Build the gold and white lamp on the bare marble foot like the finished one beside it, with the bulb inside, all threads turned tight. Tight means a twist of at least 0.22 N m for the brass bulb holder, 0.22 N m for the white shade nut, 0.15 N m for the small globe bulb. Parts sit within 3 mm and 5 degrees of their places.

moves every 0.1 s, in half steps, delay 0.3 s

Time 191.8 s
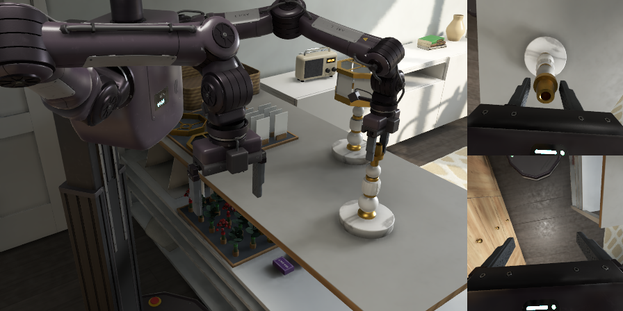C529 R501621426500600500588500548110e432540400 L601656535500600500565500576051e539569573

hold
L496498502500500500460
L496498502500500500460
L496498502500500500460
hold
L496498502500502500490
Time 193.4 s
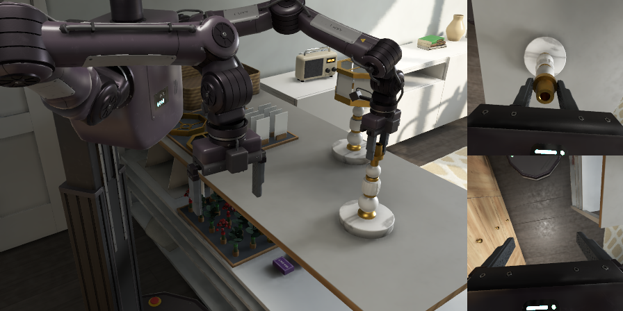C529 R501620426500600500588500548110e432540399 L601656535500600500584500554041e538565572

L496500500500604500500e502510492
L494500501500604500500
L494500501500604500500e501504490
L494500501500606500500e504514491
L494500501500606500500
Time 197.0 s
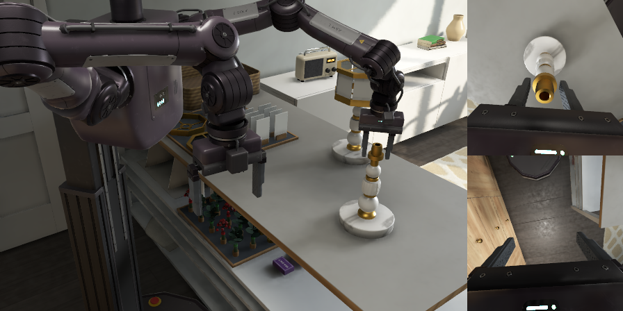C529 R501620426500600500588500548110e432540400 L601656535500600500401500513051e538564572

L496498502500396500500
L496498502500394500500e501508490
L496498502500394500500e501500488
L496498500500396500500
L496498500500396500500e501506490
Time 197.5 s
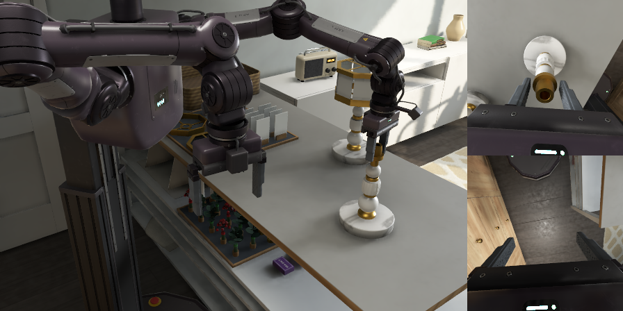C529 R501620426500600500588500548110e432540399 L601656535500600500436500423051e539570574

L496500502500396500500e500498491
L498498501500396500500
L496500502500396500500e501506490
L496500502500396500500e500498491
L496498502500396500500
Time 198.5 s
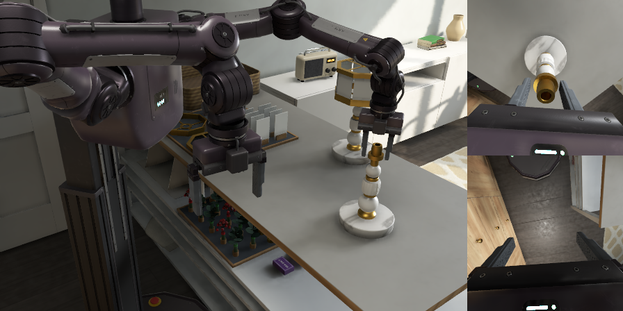C529 R501620426500600500588500548110e432540400 L601656535500600500597500475051e539570574

L496498502500396500500e501500488
L496498500500394500500e501500488
L498498501500394500500
L498498501500412500500e501502488
L496500502500454500500
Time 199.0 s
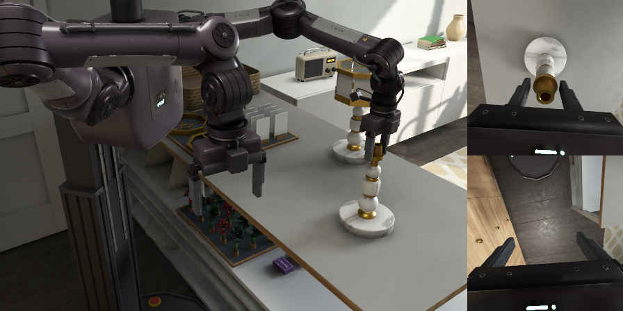C529 R501620426500600500588500548110e432540400 L601656535500600500573500568051e539569574

L496498502500488500500
hold
L496498502500500500460
L496500502500500500460
L496500502500500500460
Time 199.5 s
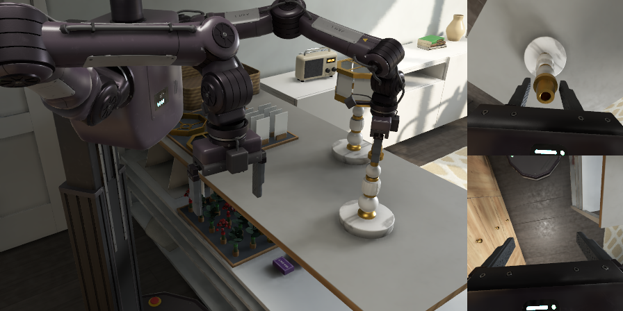C529 R501620426500600500588500548110e432540400 L601656535500600500530500595051e539569573

L496498502500500500460
L496498502500500500490
L496498502500500500490
L496498502498518501490
L496498502498558501500
L496498502498592501500
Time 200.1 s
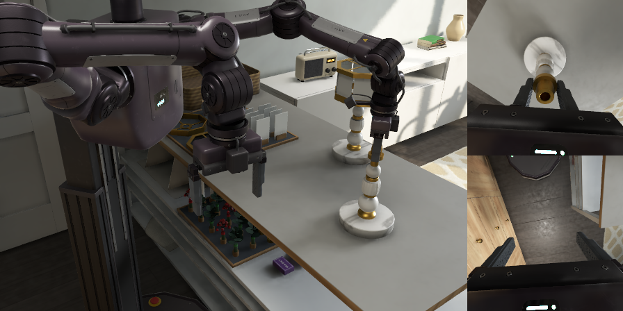C529 R501620426500600500588500548110e432540400 L601656535500600500530500595040e539569573

L496498500498602501500
L496498500498604501500
L496498500498604501500
L496498500498604501500e499494489
L496498500498606501500e501504493
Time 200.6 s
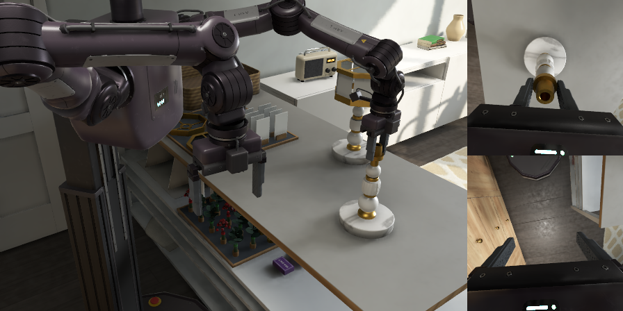C529 R501620426500600500588500548110e432540400 L601656535500600501584500554040e538567572

L496498500498606501500
L494498501500604500500e502506492
L494498501500604500500e503512494
L494498501500604500500e502508492
L494498501500604500500
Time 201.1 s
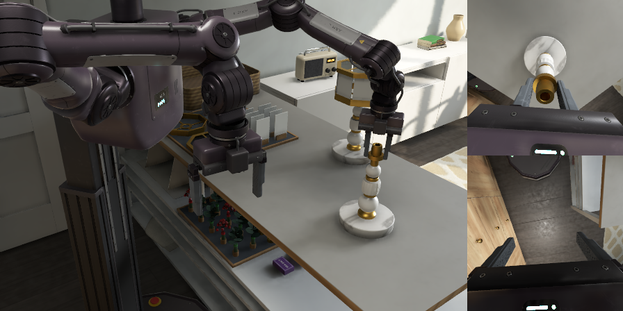C529 R501620426500600500588500548110e432540400 L601657535500600500590500457040e538564572

L494498501500604500500e501506490
L494498501500606500500e502512492
L494498501500604500500e502510492
L494498501500604500500
L494498501500604500500e501504490
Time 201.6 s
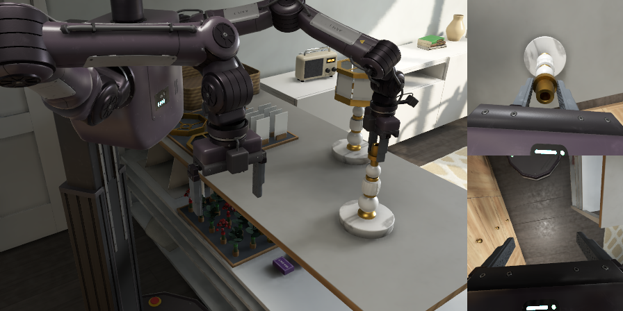C529 R501621426500600500588500548110e432540399 L601657535500600500512500401040e538564572

L494498501500604500500e502510492
L495498503500604500500e502510492
L495498503500604500500
L495498503500604500500e502506487
L495498503500606500500e502510492
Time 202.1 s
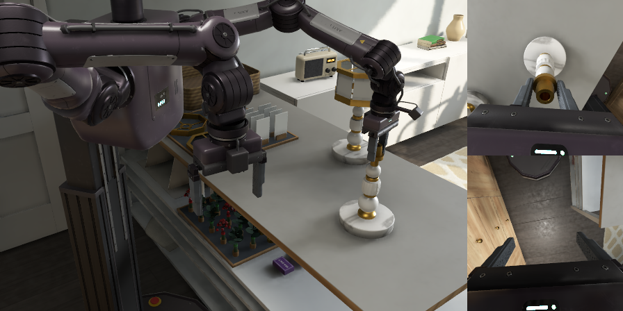C529 R501621426500600500588500548110e432540399 L601657535500600500423500436040e538564572

L495498503500606500500
L495498503500604500500
L495498503500604500500
L495498503500588500500
L495498503500546500500
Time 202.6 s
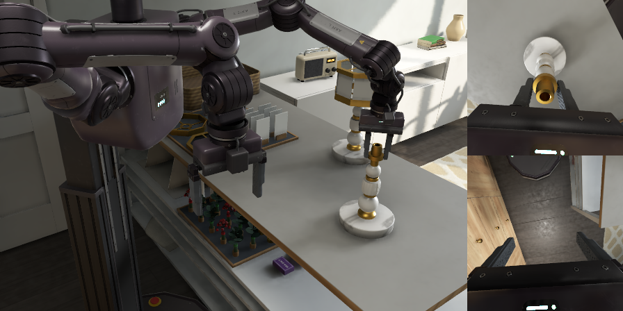C529 R501620426500600500588500548110e432540399 L601657535500600500405500532040e538564572

L495498503500512500500
hold
hold
L495498503500500500510
hold
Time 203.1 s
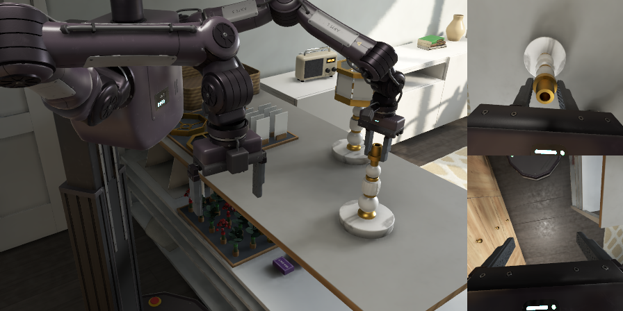C529 R501621426500600500588500548110e432540399 L601657535500600500433500574040e537560570

hold
L497498504
L499500503500482500500
L498500501500440500500
L498500501502408499500
L499498503502398499500
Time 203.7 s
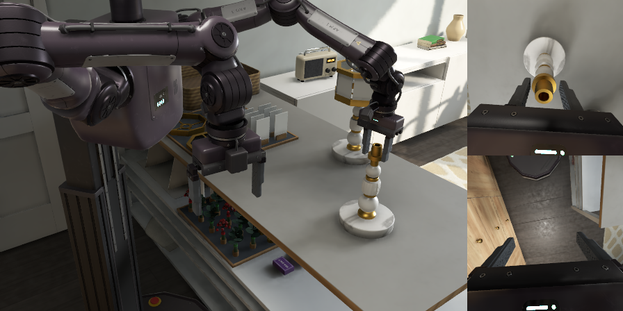C529 R501620426500600500588500548110e432540400 L600656535499600500431500573050e537560570

L497498504500396500500
L496498502500394500500
L496500502500394500500
L496500502499396498500
L496498502500396500500
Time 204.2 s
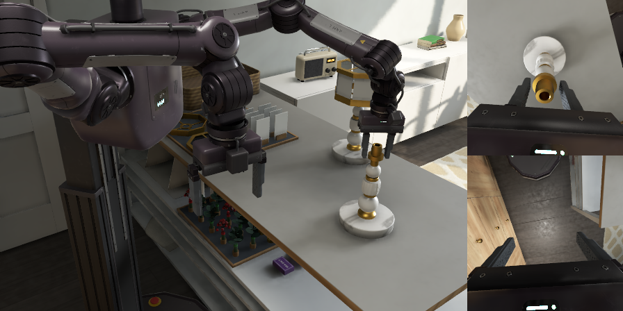C529 R501620426500600500588500548110e432540400 L601657535500600500400500493050e538565572

L496498502500396500500e502512492
L496498502500396500500e501504490
L496498502500396500500e501500488
L496498502500396500500
L496498500500396500500e501504490
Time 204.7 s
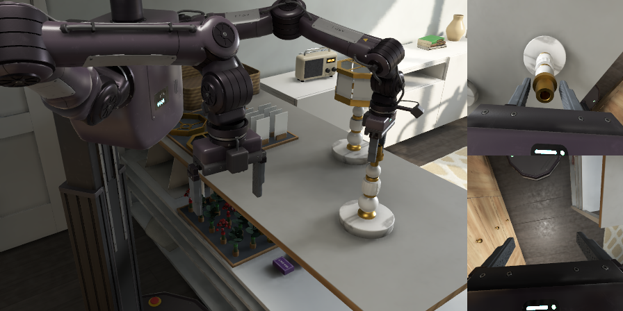C529 R501620426500600500588500548110e432540400 L601657535500600500453500412050e539570574

L496500502500394500500e501498488
L498498501500396500500
L496498502500396500500e501506490
L496498502500394500500e501498488
L496498502500394500500e501498488
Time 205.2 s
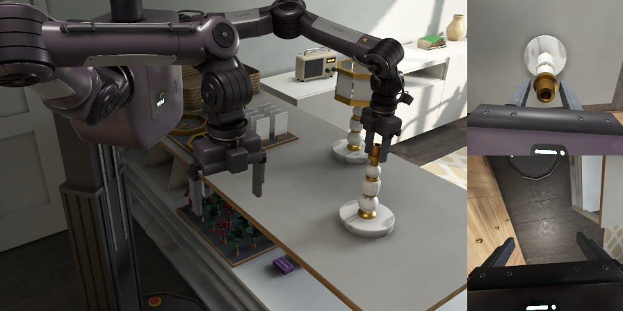C529 R501621426500600500588500548110e432540400 L601657535500600500549500413050e539569574

L496498502500396500500
L498498501500396500500e501508490
L497500504500396500500e501500486
L496498502500396500500
L496498500500394500500e501508490
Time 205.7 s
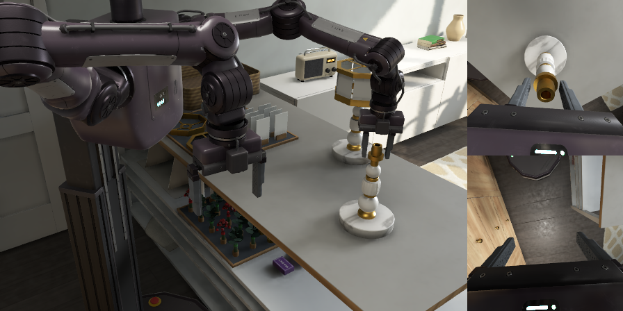C529 R501620426500600500588500548110e432540400 L601656535500600500600500495050e539570574

L496500505500410500500e501498488
L496498502500454500500
L496498502
hold
L498498501500500500460
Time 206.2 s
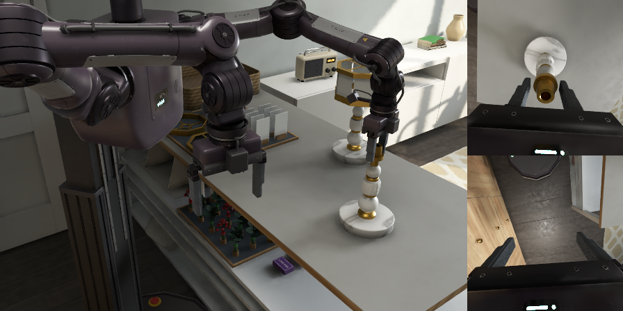C529 R501620426500600500588500548110e432540400 L601656535500600500566500575050e539569574

L496498502500500500460
L496500502500500500460
hold
hold
L496498500498500501490
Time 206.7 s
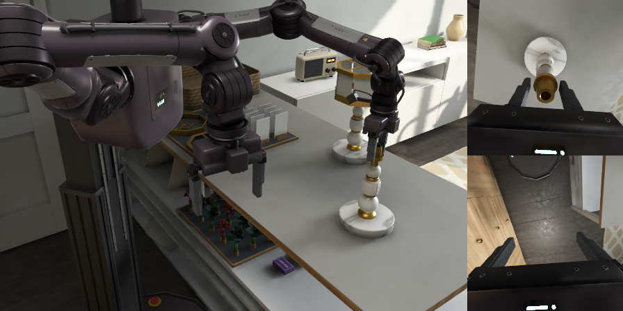C529 R501620426500600500588500548110e432540400 L601656535500600500565500576050e539569573

L496498500500516500490
L496498500500556500490
L496498500498588501500
L496500500498600501500
L496500500498602501500e496478484
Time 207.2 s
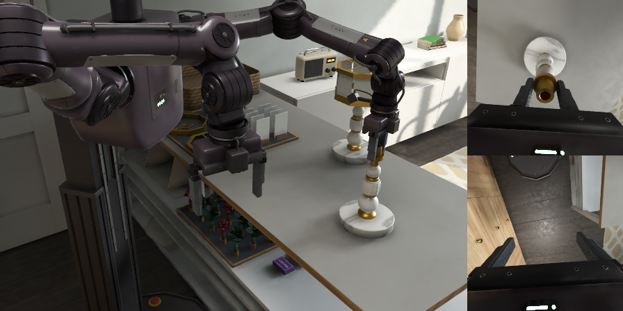C529 R501620426500600500588500548110e432540400 L601656535500600500572500569041e539569573

L494500501500602500500e498486488
L494500501500600500500
L494500501500600500500e501502493
L494500501500600500500e502510492
L494500501500600500500e502510492
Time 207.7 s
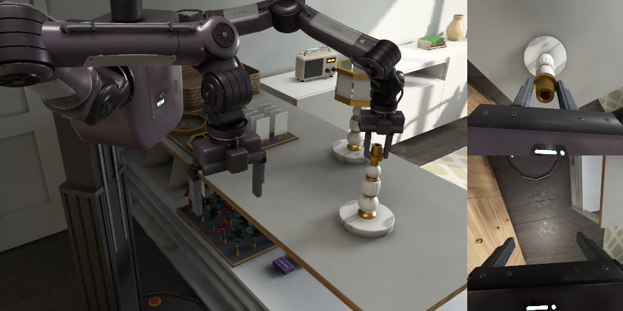C529 R501620426500600500588500548110e432540400 L601656535500600500598500481040e538565572

L494500501500600500500e502508492
L494500501500602500500e502508492
L494500501500600500500
L494500501500600500500e500500491
L494500501500602500500e502508492
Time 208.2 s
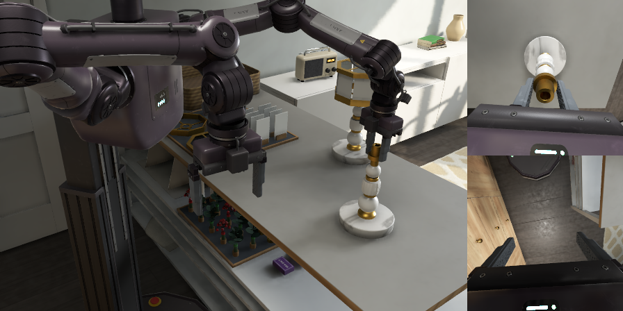C529 R501620426500600500588500548110e432540400 L601656535500600500540500408040e538564572

L494500501500600500500e503514494
L494500501500600500500
L495500503500600500500e501504490
L495500503500600500500e502510492
L495500503500600500500e502510492
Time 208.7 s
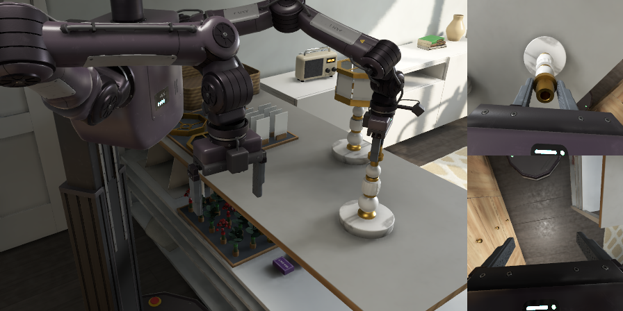C529 R501621426500600500588500548110e432540399 L601657535500600500447500415040e538564572

L495500503500596500500
L495500503500582500500e501504490
L495498503500568500500
L495498503500560500500
L495498503500554500500
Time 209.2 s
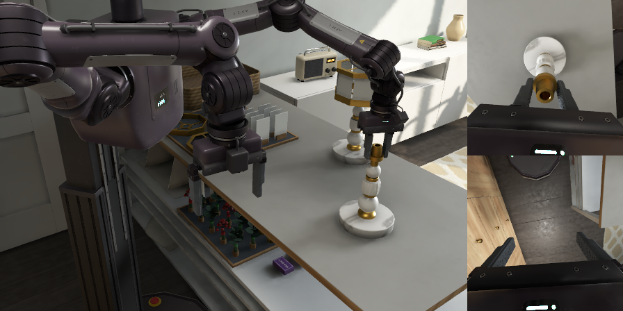C529 R501620426500600500588500548110e432540399 L601657535500600500400500491040e538564572

L495498503500546500500
L495498503500540500500
L495498503500532500500
L494498501500522500500
L494498501500516500500
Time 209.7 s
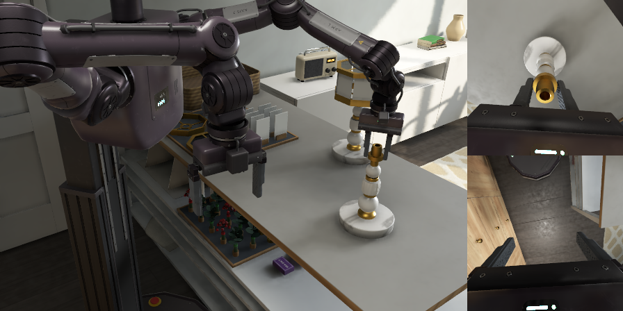C529 R501621426500600500588500548110e432540399 L601657535500600500408500539041e537562571

L495498503500512500500
L495498503500508500500
hold
hold
L495498503500504500513
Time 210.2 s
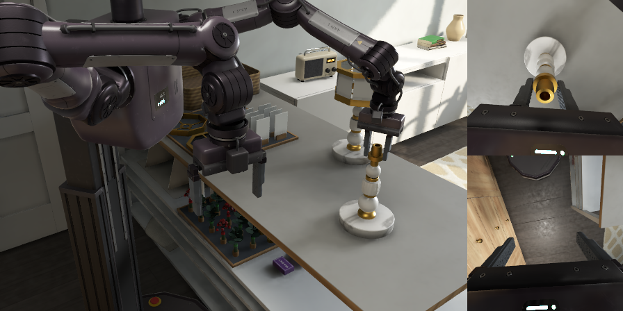C529 R501620426500600500588500548110e432540399 L601657535500600500414500552041e537561571

hold
hold
hold
L497498504
hold
L499494503
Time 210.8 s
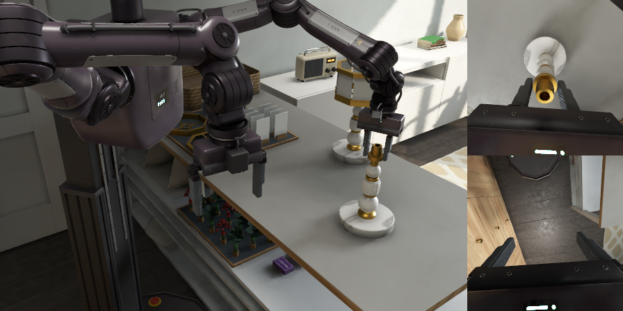C529 R501620426500600500588500548110e432540399 L601657535500600500415500553051e537561571

L498478501
L496456502
L492432507
L483428523500494500500
L465452553496480502500
